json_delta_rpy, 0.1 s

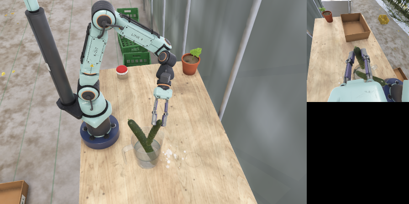R 9 -305 313, -75 -37 -55, -58 76 29, 19. Camera -386 -562 920, 55 39 -74, 58 -82 0

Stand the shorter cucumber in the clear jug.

{"arm": {"position": {"x": -0.1, "y": 0.7, "z": -2.5}, "grip": 0.15}}
